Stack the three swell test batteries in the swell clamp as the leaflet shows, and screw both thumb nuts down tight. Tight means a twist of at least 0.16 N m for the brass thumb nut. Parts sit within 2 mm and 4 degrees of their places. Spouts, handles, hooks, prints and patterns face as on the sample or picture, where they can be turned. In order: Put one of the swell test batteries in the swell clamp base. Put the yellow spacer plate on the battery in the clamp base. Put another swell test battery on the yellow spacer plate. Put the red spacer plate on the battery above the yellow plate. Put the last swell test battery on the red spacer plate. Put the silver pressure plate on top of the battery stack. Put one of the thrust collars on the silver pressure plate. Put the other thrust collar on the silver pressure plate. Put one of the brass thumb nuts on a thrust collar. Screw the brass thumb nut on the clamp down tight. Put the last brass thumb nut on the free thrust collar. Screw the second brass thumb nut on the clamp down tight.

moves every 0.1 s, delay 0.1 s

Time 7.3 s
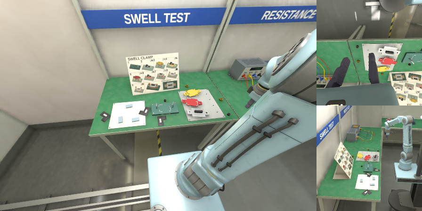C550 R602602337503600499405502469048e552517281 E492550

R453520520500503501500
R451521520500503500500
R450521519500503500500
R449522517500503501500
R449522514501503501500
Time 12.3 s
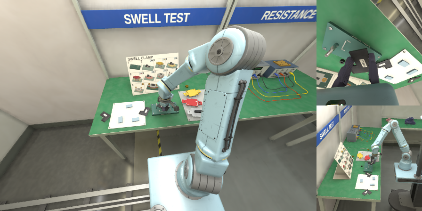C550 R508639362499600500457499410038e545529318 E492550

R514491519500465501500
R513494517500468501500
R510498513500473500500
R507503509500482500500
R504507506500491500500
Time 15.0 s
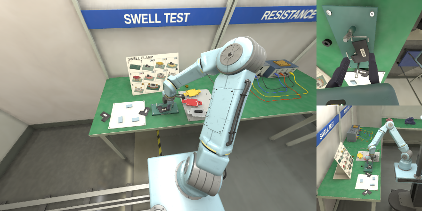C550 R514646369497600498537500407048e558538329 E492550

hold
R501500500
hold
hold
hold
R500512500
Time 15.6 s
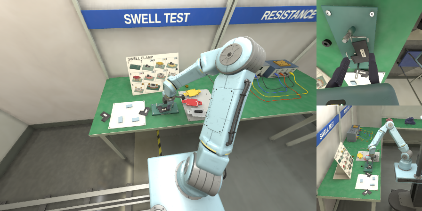C550 R515646369497600498537500407048e558538329 E492550

R500523500
R500523501
R499516501
R499510501
R499505502500500500485
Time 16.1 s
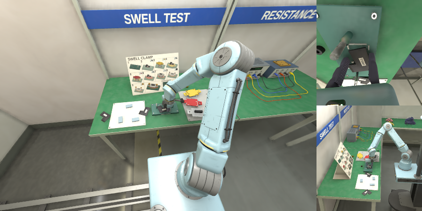C550 R514655370497600498537500407048e556543335 E492550

R499502502
R500501501500499500500
hold
R500500500
R500500500500500500493
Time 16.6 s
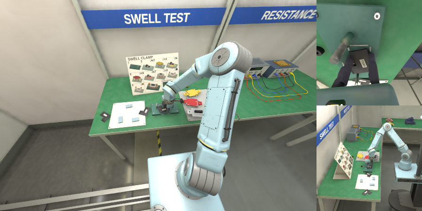C550 R514656370497600498538500407038e556543336 E492550

R500500500500500500504
R500497500
R500483500
R500466500
R500453500500503500500
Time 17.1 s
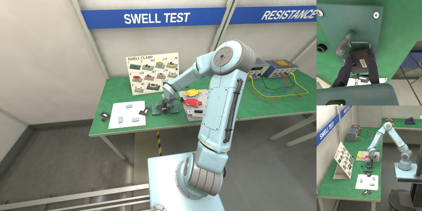C550 R514648370497600499538500407038e557539331 E492550

R501452501500506499500
R502468501500513498500
R502489501500518497500
R501505501500515498500
R501510500500508499500
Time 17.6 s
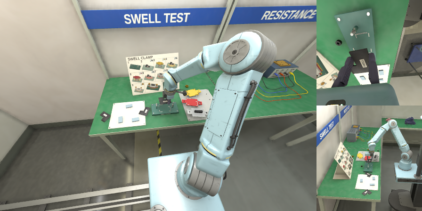C550 R515635371499600499518499402038e555532322 E492550

R501509500500503499500
R500506500
R500503500
R500501500
hold
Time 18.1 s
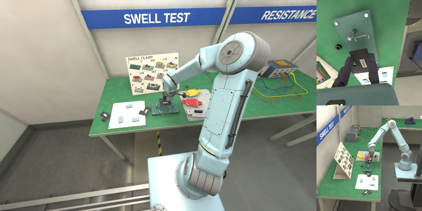C550 R515638371500600499513499401038e554533324 E492550

hold
hold
R500511500501500500500e503505507
R500523500
R500531500501500501500
R500532500
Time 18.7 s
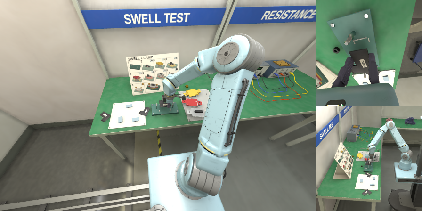C550 R515647371500600500513500401038e554537329 E492550

R500527500
R500518500
R500509499
R500505500500500500510
R500503500500500500508
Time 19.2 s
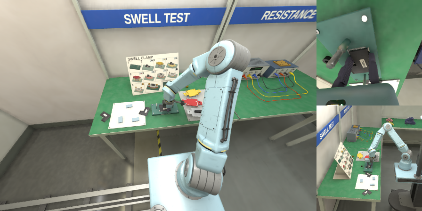C550 R515656371500600501513501401042e552541335 E492550

R500501500
hold
hold
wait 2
R500492499
R501481499500499499500
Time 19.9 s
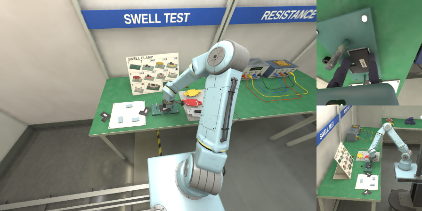C550 R515655371500600501513501401046e553541334 E492550

R503467501
R507458506500499497497
R520467517501498490500
R533481530502496483500
R539495536503496481500
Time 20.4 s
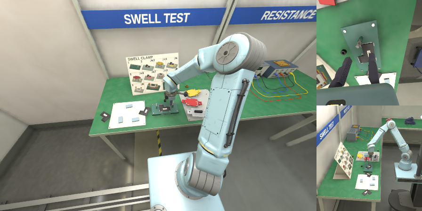C550 R523639378514599503517500401043e552535326 E492550

R543500538504496479500
R543503538504495479500
R542504539504495479500e491516521
R543505539505495479500e491518522
R541505537506495479500e490518521
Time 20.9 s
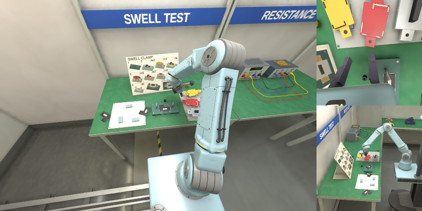C550 R546639398548587513525500403043e547542336 E492550

R538506535506495481500
R531508530505496484500
R521510520503497489500
R509511509502498494500
R503509503
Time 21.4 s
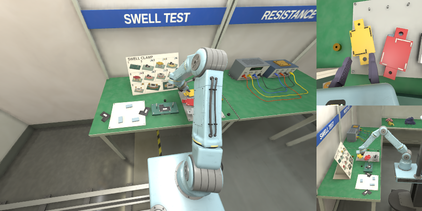C550 R560643411566572521530500405043e543549344 E492550

R501506501
hold
R500501500
hold
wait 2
R500512500
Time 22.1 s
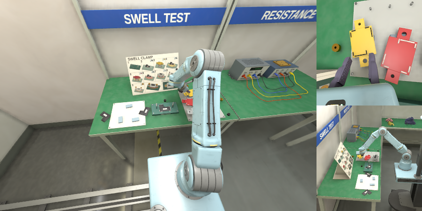C550 R560645412567571522531501405043e543551345 E492550

R499524500
R499524501
R499517501500499500500
R499510502
R499506503500500500482
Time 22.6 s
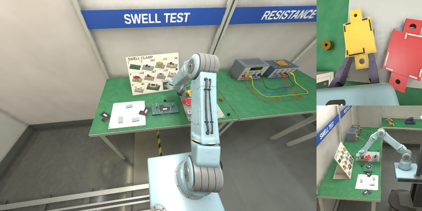C550 R560654412567571523532500405043e542556350 E492550

R499502502500500500500
hold
hold
R499485498500503501500
R498472496500509500500
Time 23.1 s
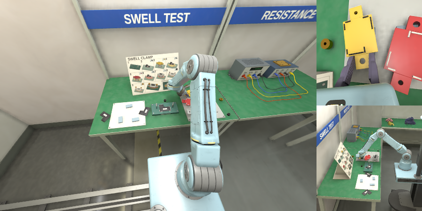C550 R559653412567571521530500405033e542556349 E492550

R494472491500523500500e494496497
R488482486500537500500e489509507
R485490483499543500500e487517513
R484493482499543500500e489520514
R484495483499543499500e493520513
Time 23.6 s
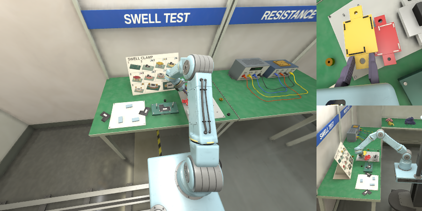C550 R554644406568572483476500403033e538558351 E492550

R482494483499544499500
R482494484500544500500
R482494484500544500500
R481494485499545500500
R481494486499544500500
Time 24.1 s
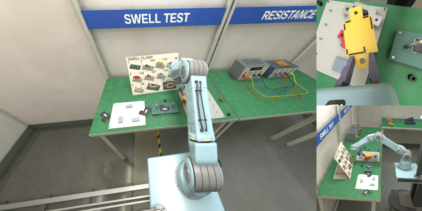C550 R544640396529572437409500459033e538567357 E492550

R481494487499544500500
R481494488500544500500
R480494489500545500500
R481493489500544500500
R481493491499545500500
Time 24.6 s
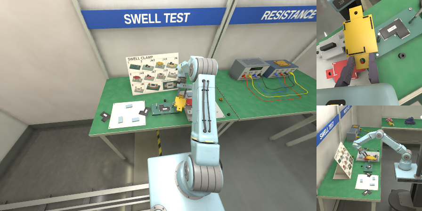C550 R534638390478572434405499530033e545562354 E492550

R481494492499544500500
R482495493500544500500
R483495493500544500500
R486497494500541500500
R488500495500536500500
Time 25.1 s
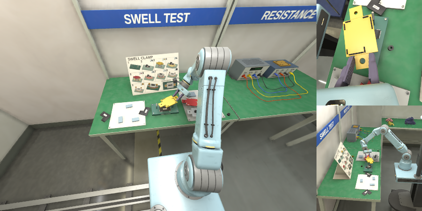C550 R523635386435571475463499593033e545544339 E492550

R493504496499525500500
R497508498499513500500
R499507499500505500500
R499504499
hold
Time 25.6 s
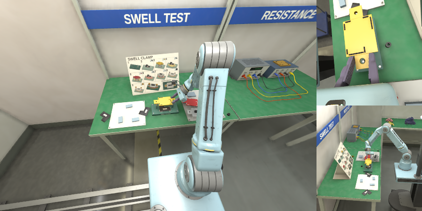C550 R521638385431572492487499599033e543541336 E492550

hold
hold
R500500500
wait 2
R501504498499500501500
R502507497
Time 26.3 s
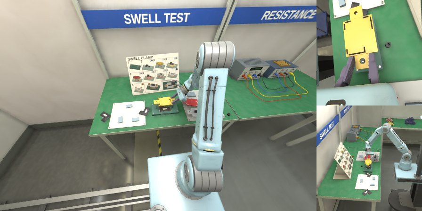C550 R521638385431571491487499599033e543541336 E492550

R502507498
R501506499
hold
hold
hold
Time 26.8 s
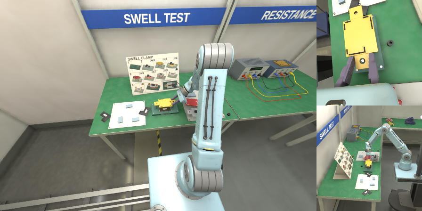C550 R522641384430571491487500599033e544543337 E492550

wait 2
R500506500
R500514500
R500519500
R500521500
R500520500
